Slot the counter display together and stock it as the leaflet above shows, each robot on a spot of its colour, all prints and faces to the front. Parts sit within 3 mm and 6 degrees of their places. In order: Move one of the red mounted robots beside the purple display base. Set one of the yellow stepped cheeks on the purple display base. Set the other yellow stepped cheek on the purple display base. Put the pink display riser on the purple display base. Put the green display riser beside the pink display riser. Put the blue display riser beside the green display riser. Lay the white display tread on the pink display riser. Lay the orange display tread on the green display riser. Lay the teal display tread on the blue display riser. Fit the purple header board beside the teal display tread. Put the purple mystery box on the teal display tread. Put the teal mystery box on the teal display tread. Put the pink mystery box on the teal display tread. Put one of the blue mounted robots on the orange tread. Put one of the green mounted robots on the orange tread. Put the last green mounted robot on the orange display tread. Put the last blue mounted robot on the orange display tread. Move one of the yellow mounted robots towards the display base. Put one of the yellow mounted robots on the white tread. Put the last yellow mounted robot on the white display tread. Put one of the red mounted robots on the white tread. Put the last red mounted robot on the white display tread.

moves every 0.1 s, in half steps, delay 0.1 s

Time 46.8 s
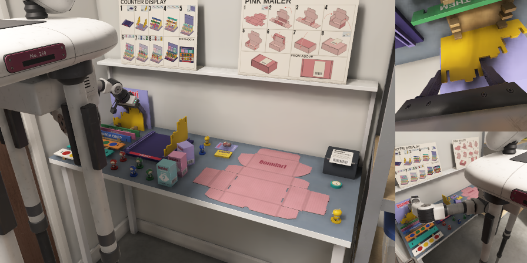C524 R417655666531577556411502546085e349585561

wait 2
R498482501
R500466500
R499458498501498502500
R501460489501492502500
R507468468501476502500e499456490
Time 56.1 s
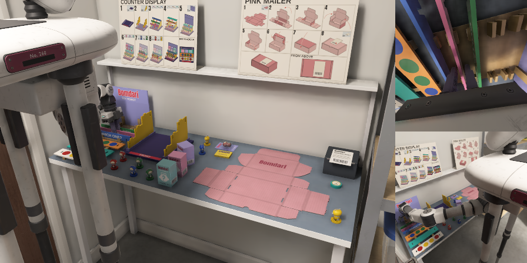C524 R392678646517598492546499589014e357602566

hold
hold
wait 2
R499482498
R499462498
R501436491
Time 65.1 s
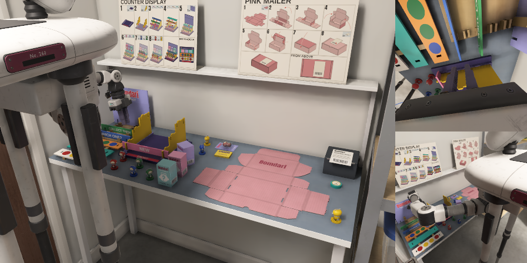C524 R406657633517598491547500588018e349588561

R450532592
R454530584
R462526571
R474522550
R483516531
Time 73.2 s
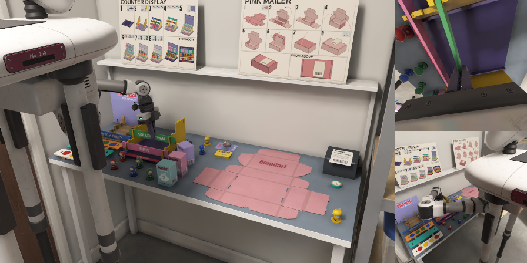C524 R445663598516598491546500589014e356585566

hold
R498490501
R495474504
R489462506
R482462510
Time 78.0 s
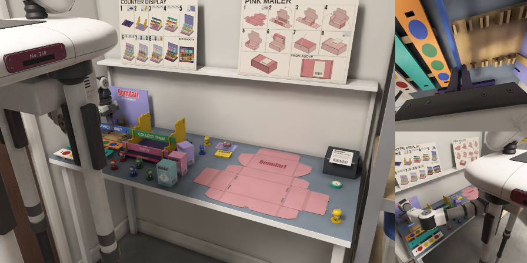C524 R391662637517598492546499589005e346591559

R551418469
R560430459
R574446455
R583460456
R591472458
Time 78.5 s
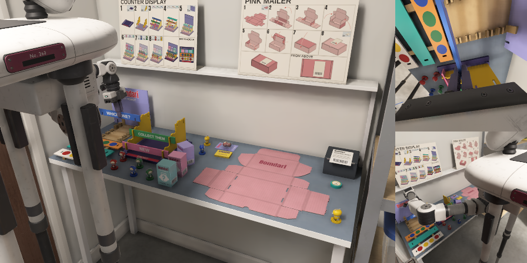C524 R411644625516598492546500589005e346581558

R595480461
R597488462e532480521
R598490466
R599494468
R598496470
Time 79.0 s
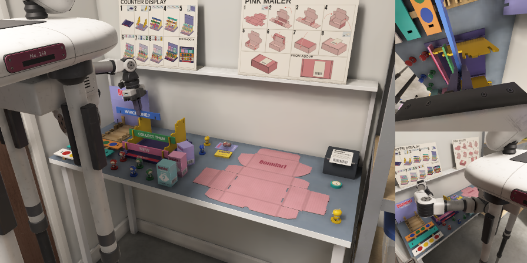C524 R434641616516598491546500589005e355576564

R588500473
R575502478
R556504484
R537506490
R518504496
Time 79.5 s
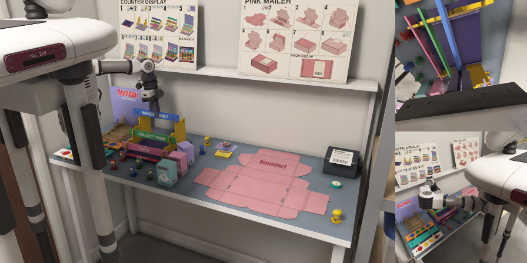C524 R452642611516598491546500589005e365576569

R506502498
hold
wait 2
R500502500
R500506500
R500510500
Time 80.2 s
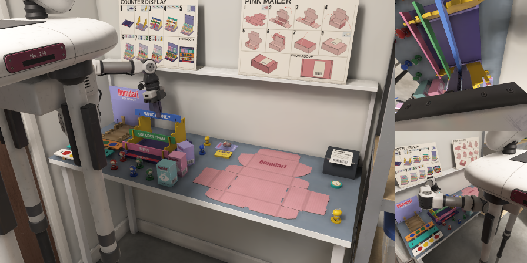C524 R452643611516598491546500589005e366576570

R502512499
R502512499
R500510500
R500510500
R500510500
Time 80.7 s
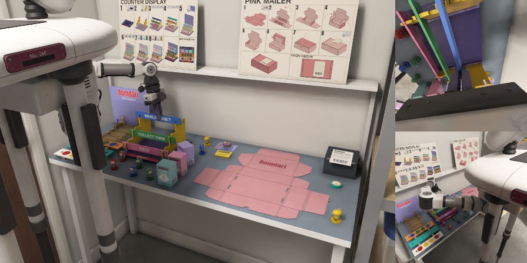C524 R453646611516598491546500589005e366578570

R500510500
R500510500
R500512500
R500512500
R500512500
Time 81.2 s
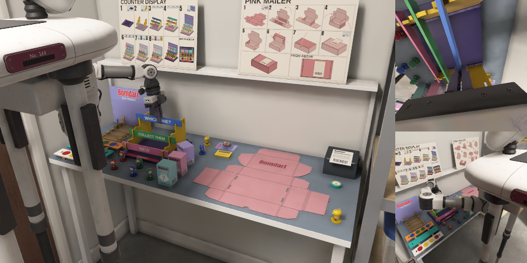C524 R453649611516598491546500589005e366579570

R500510500
R500510500
R500510500
R500510500
R500510500
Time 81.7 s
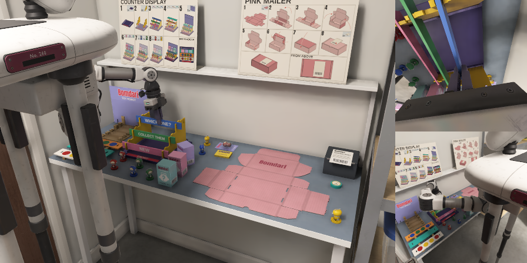C524 R453652611516598491546500589005e366581571

R500508500
hold
hold
R500504500500500500513
hold
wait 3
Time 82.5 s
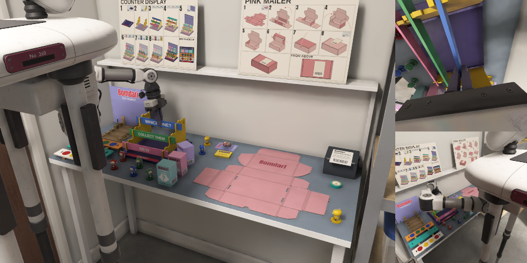C524 R453653611516598491546500589017e366581571

hold
R498488501
R494472502
R490460503
R484458501
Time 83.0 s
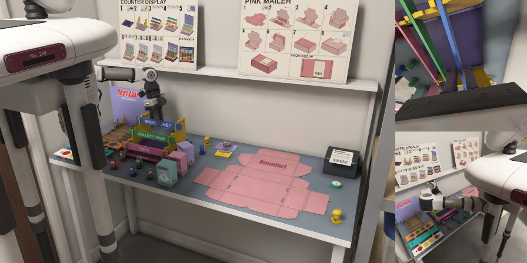C524 R452649611516598491546500589018e365579570

R465466495503500501500
R436480485504500501500
R413496478507500502540
R399508474508498504540
R396518471508498504540
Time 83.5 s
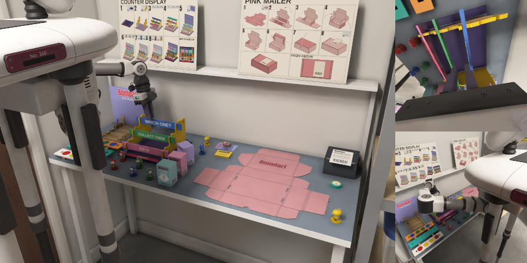C524 R434644607515599496545497589018e350575560

R397528468508500504540
R397532466508500504540
R397532466506500504540
R399532468505500503526
R399532468505500503500
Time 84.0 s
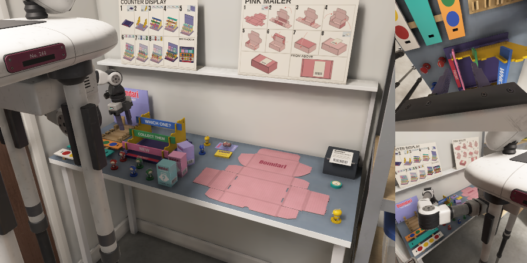C524 R406652599512599503545492589067e332575540

R397532468507500502500
R397532468508500504500
R398532466508498504500
R399532468507498502500
R402532469505500503500
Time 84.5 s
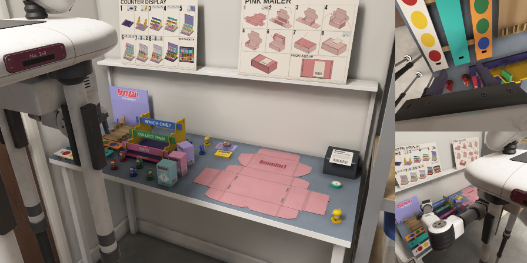C524 R379661590510599510545487588068e319578516

R411530472505500503500
R427528477505500503500
R446522484
R467514490501500502500
hold
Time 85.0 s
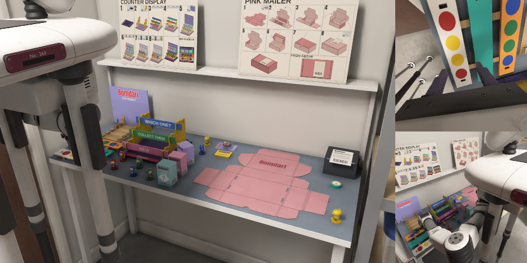C524 R362667585508599513545484588068e316580502

R498502501
hold
hold
hold
R501516502
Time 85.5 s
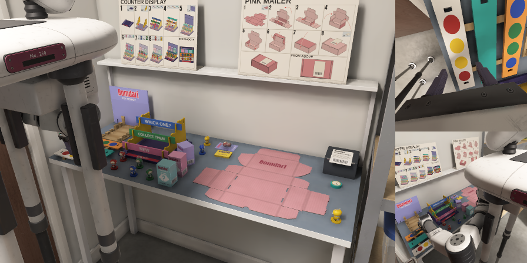C524 R362668585508599513545484588068e316580502

R501532504
R504546507
R504550507
R504542505
R501528504
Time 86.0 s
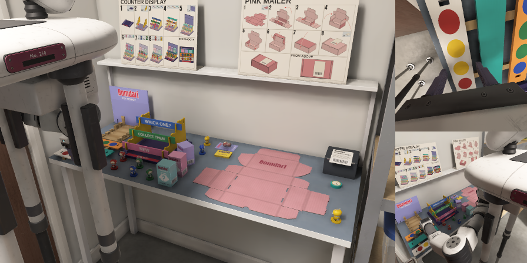C524 R362678587508599513545484588068e316587506

R501514502
hold
hold
R500500500500500500460
R500500500500500500460
R500500500500500500460
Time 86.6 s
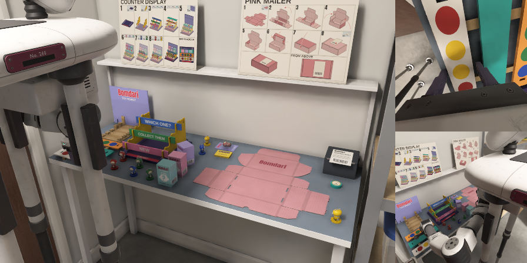C524 R362680587508599513545484588060e316588507

R500500500500500500460
R500500500500500500490
R500500500500500500490
R500500500500500500490
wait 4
R506484500
R517470501
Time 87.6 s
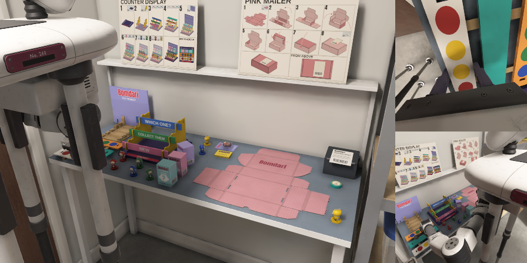C524 R363679587508599513545484588055e316587507

R540460502
R568456503
R587456503
R597460502
R603468500502500499500
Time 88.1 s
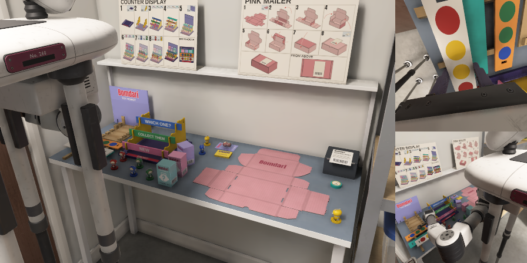C524 R384667587508599513545485588055e319581516

R605476500
R607484499
R609488498
R609492498
R609496498
